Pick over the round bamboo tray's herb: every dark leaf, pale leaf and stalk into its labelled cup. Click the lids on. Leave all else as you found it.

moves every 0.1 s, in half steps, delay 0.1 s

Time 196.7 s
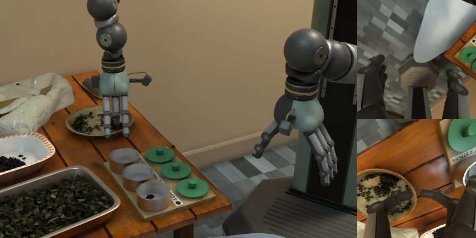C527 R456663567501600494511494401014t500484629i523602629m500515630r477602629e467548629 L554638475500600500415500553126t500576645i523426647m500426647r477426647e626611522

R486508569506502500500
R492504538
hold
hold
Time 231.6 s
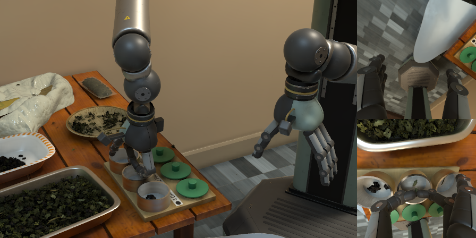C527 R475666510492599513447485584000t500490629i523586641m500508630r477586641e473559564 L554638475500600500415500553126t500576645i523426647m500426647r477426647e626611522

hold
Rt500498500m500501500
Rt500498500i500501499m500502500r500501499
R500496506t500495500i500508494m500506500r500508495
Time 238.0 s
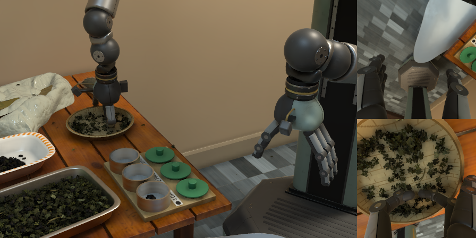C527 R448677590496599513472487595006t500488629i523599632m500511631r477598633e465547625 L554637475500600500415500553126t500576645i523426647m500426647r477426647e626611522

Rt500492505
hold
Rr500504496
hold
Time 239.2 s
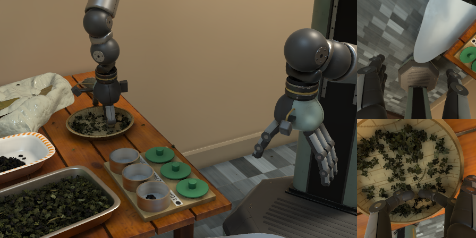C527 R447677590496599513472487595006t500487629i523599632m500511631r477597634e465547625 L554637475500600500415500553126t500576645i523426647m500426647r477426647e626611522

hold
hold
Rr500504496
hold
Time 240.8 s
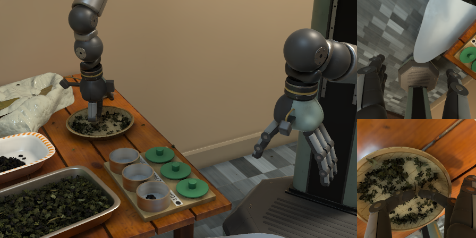C527 R440676591502599512508488599006t500487629i523599632m500511631r477603629e465547624 L554638475500600500415500553126t500576645i523426647m500426647r477426647e626611522

R499506501
R499506501
R499506501
Rt500499501
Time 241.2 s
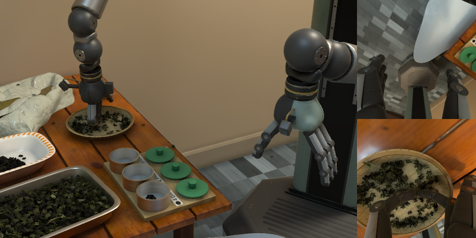C527 R439678591501599512508488599005t500488628i523599632m500511631r477603629e465548623 L554638475500600500415500553126t500576645i523426647m500426647r477426647e626611522

R501504501t500498502
hold
Rt500497503
Rt500497504
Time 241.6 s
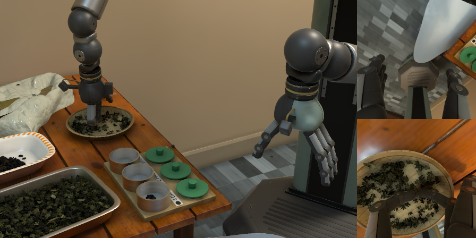C527 R439678591501599512508488599005t500489627i523599632m500511631r477603629e465548622 L554637475500600500415500553126t500576645i523426647m500426647r477426647e626611522

hold
R500498503t500496504
R499496504t500496504
R497500503t500496504
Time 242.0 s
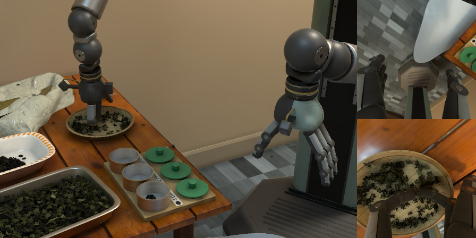C527 R438678592501599512508488599005t500489628i523599632m500511631r477603629e465548623 L554638475500600500415500553126t500576645i523426647m500426647r477426647e626611522

R497502503
hold
hold
R501504501
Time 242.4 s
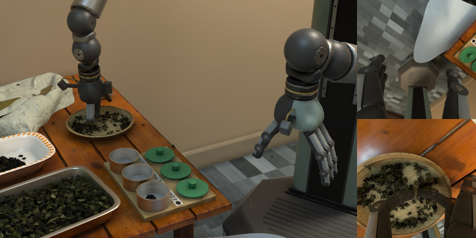C527 R438677592501599512508488599006t500488629i523599632m500511631r477603629e465548623 L554637475499600500415500553126t500576645i523426647m500426647r477426647e626611522

Rt500502501i500503497m500497500
R501506501t500504500m500495500
Rt500504500
Rt500503501m500495500
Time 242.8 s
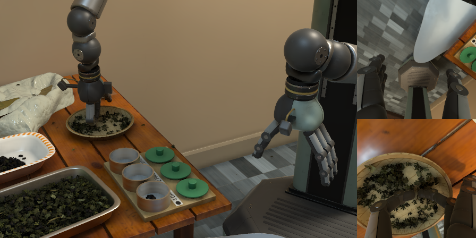C527 R438678592501599511508488599002t500489628i523599632m500509631r477603629e465548623 L554638475500600500415500553126t500576645i523426647m500426647r477426647e626611522

Rt500503501m500495500
Rt500498501m500499499r500499501
Rt500500499i500502498m500496498r500496503
Rt500501499i500500499m500496497r500494505
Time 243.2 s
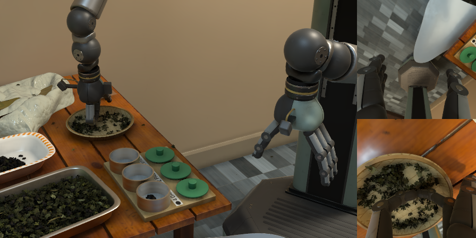C527 R438678592501599512508488599000t500492628i523599633m500506631r477603629e465548622 L554637475500600500415500553126t500576645i523426647m500426647r477426647e626611522

R503504503t500501500i500499501r500494505
R503502503r500495504
R503498503i500501499r500494504
R503494503
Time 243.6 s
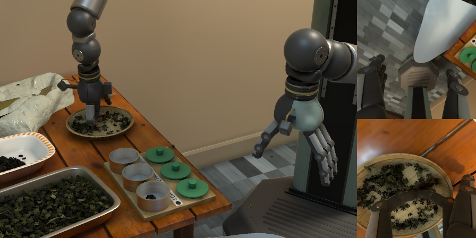C527 R438678592501599512508488599000t500491627i523596635m500506630r477597634e465548622 L554637475500600500415500553126t500576645i523426647m500426647r477426647e626611522

R501484501r500496503
R503472500i500498501
R503456500i500496502
R501442499
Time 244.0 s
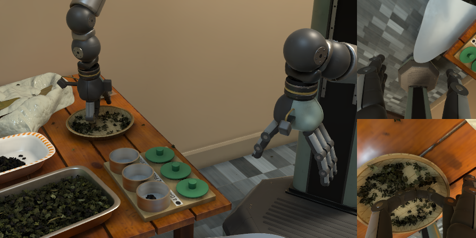C527 R438675592501599512508488599000t500491628i523596635m500506631r477592637e465546624 L554637475500600500415500553126t500576645i523426647m500426647r477426647e626611522

R501444501i500497502
R501470501
hold
R501498499
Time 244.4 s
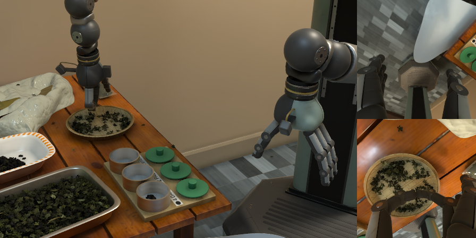C527 R438665592501599512508488599000t500491628i523592637m500506631r477591638e465541629 L554637475500600500415500553126t500576645i523426647m500426647r477426647e626611522

hold
R509496486500504500500
R520490458500510500500
R533486425501516501500
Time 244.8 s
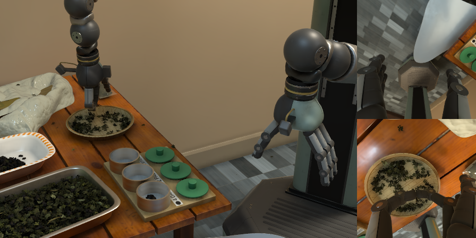C527 R438665591502599512509488599000t500491628i523591638m500506631r477591638e465541628 L554637475500600500415500553126t500576645i523426647m500426647r477426647e626611522

R542486403503522500500
R548488392503524500500
R551492386503524500500
R549496387503524500500
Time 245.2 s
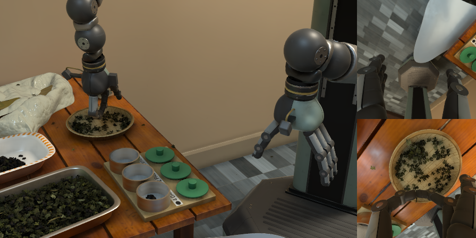C527 R446663572503599513523487596000t500491628i523591638m500506630r477591638e463546618 L554638475500600500415500553126t500576645i523426647m500426647r477426647e626611522

R549500387501524499500
R549502387500524500500e504528407
R549506387501524501500e510526398
R545510400503522500500
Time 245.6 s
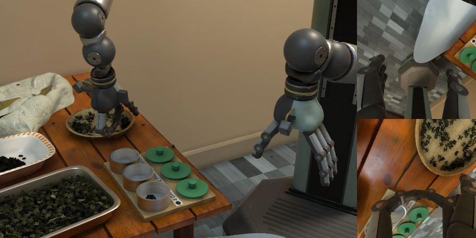C527 R457663547506599513540486590000t500491628i523591638m500506630r477591638e463553599 L554638475500600500415500553126t500576645i523426647m500426647r477426647e626611522

R538514418501518499500
R525512448500512500500
R513506479499506501500
hold
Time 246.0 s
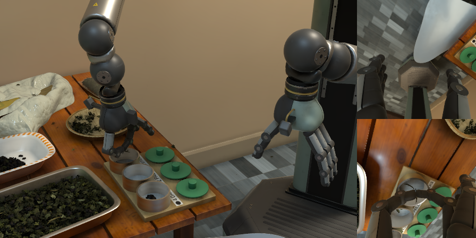C527 R465666529509599514552484584000t500491628i523591638m500506630r477591638e466558583 L554638475500600500415500553126t500576645i523426647m500426647r477426647e626611522

hold
hold
Rt500501500m500498499
Rt500501500m500499500
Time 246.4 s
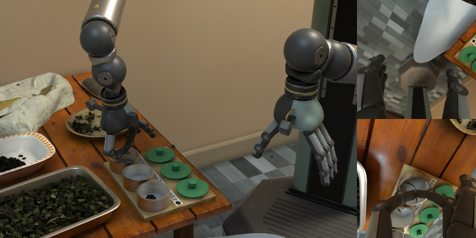C527 R465666529508599513553485583000t500491628i523591638m500506631r477591638e466558583 L554638475500600500415500553126t500576645i523426647m500426647r477426647e626611522

R500498500t500499500m500501500
hold
Rt500498500i500501500m500502500r500501500
R506496503500504500500t500494500i500506496m500506500r500506496
R520480509496522504500t500491501i500508494m500509500r500508494
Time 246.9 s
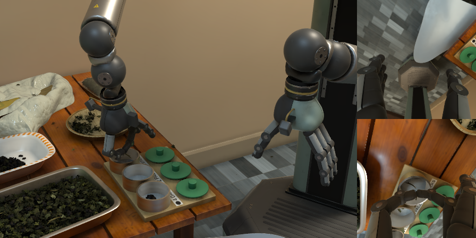C527 R465666529508599513553485584000t500490628i523592637m500507631r477592638e466558583 L554638475500600500415500553126t500576645i523426647m500426647r477426647e626611522

R539468520491542508500t500488501i500508494m500512500
R572474536487558513500t500487502i500506495m500512500
R594494545487564515500t500491501r500504497
R587518541490550513500t500495501i500502498r500504496
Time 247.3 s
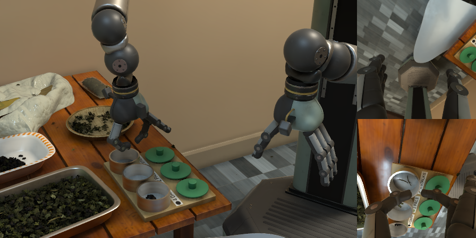C527 R473662533505600505574492566020t500480629i523600631m500518631r477598634e464557594 L554637475500600500415500553126t500576645i523426647m500426647r477426647e626611522

R565532529494526506500t500498500
R534524515499510501500t500500499r500503497
R513508504
hold
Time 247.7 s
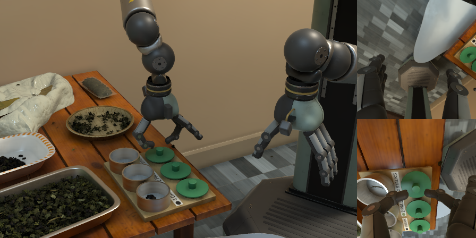C527 R487667539500600500589500546030t500475629i523602630m500523631r477601630e466560602 L554638475500600500415500553126t500576645i523426647m500426647r477426647e626611522

hold
R513494479
R525492456
R536494437
